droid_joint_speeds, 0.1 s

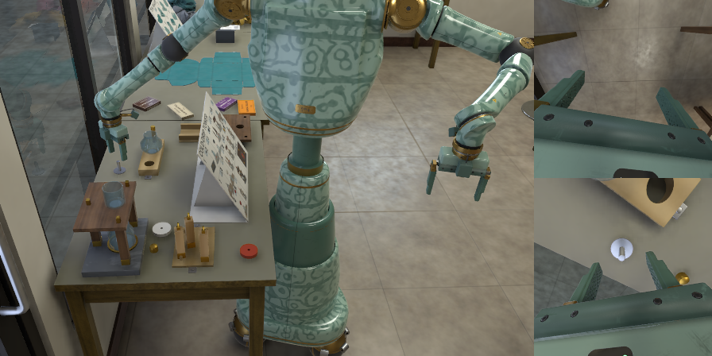R joints -28 44 26 51 82 -69 -4, 66 -672 79, 0 1 -100, 50 87 1, 67. L joints 25 77 -46 112 98 -90 58, 330 420 292, 0 0 -100, 0 100 0, 110. Torso joints 570. Base. Camera 1439 136 1051, -80 -15 -58, -20 98 3

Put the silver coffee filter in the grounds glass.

[0.60, -0.03, -0.19, -0.85, -0.12, 0.26, -0.59, 0.74, 0.00, 0.00, 0.00, 0.00, 0.00, 0.00, 0.00, 0.00, 0.000, 0.000, 0.000, 0.00]
